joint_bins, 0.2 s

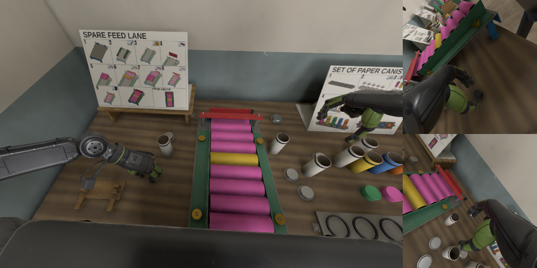R joints 125 97 -105 127 94 -71 7, 362 -350 293, 0 0 -100, 91 41 0, 70, tips 15 4 124, 24 89 125, 6 90 125, -10 40 66, -21 39 59. L joints 59 77 -92 125 98 -43 -56, 277 213 56, -1 0 -100, 0 100 0, 36, tips 15 -20 124, 24 -71 126, 6 -72 125, -10 -40 66, -21 -39 59. Torso joints 474. Base. Head 3 55. Camera 94 3 611, 57 3 -82, 5 -100 0

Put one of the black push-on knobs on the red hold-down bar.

128 128 128 128 128 128 128 188 128 128 128 128 128 128 128 128 128 128 128 128 128 128 128 121 122 125 121 122 136 125 71 128 126 128 128 131 128 128 130 128 128 128 128 128 128 128 128 128 128 128 128 128
